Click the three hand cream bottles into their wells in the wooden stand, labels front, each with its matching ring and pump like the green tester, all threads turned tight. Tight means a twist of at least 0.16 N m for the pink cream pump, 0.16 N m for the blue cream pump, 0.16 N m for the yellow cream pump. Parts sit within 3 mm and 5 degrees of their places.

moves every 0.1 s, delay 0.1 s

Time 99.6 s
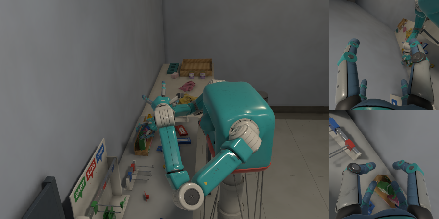C526 R456734654426567502494489599054t500467623i534500623m500534623r466500623e543716704 L490637558491508599597522507126t500573623i573500623m500427623r427500623e513690465

B496500518
B495500528
R502498499 B494501536
L501499499 B492502544
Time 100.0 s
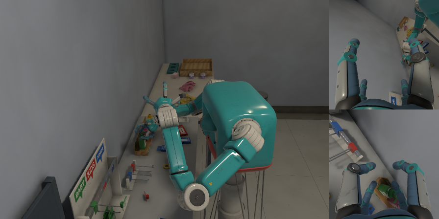C526 R454734648426567498488489599054t500467623i534500623m500534623r466500623e536716702 L493637554486508599597522512126t500573623i573500623m500427623r427500623e523690462

R499500499 B490503553
B488503562
B487505570
R500498499 B487506579
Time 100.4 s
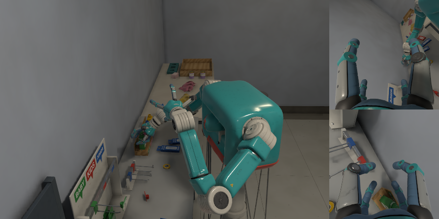C526 R450734633427567488475489596054t500467623i534500623m500534623r466500623e524717697 L502637545473508596594522525126t500573623i573500623m500427623r427500623e545690458

L500499499 B486507588
B485508595
B485510601
R501499500 B486512607
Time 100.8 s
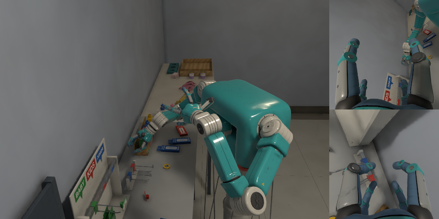C526 R448734610430567475457489590054t500467623i534500623m500534623r466500623e507717687 L516637534455508589588522543126t500573623i573500623m500427623r427500623e576690457

L500499499500499500500 B486513611
B486514612
B486516610
L500499501 B486519606
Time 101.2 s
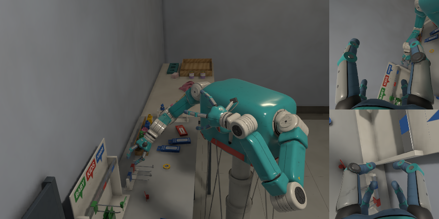C526 R450734581438567459437489577054t500467623i534500623m500534623r466500623e489717670 L535637524434508575575522563126t500573623i573500623m500427623r427500623e611690463

B487520604
B487522601
B488524593
B489526585
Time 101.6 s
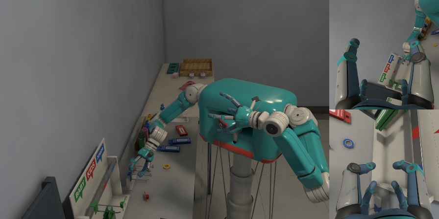C526 R457734556448567447422489562054t500467623i534500623m500534623r466500623e476717651 L552637518420508559559522577126t500573623i573500623m500427623r427500623e640690475

B490527577
R500499500 B491529565
L499499500 B492531555
L499499501500501500500 B493532543
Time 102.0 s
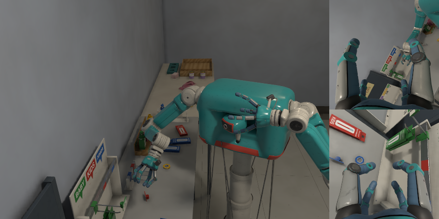C526 R466734537458567439413489548054t500467623i534500623m500534623r466500623e469717635 L566637515411508545545522586126t500573623i573500623m500427623r427500623e658690486

L499499500 B494534529
R499499501 B495534518
hold
hold
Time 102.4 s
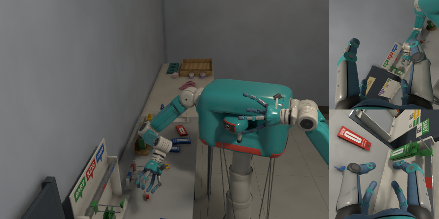C526 R470734529462567436410489542054t500467623i534500623m500534623r466500623e467717629 L571637514409508540540522589126t500573623i573500623m500427623r427500623e663690491

R501498502
hold
hold
R500511498502501498500 B500500500
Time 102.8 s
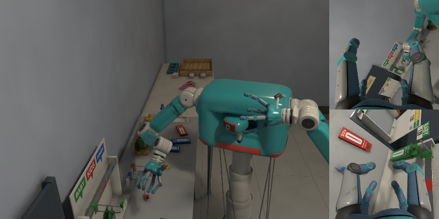C526 R470734529463567436410489541054t500467623i534500623m500534623r466500623e467717629 L571637514408508539540522589126t500573623i573500623m500427623r427500623e664690491

R500524495505502495500
R500541491507503491500
R501550488508504488500e510511483 L502499501
R503550490514505485500
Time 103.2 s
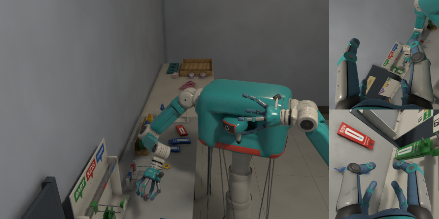C526 R469748526467575443410494544054t500467623i534500623m500534623r466500623e470721624 L570637512408508539540522589126t500573623i573500623m500427623r427500623e663690490

R500545491521506483500 L502498502
R498539492525505482500 L499499499
R499533494526504483500
R500527497523503485500
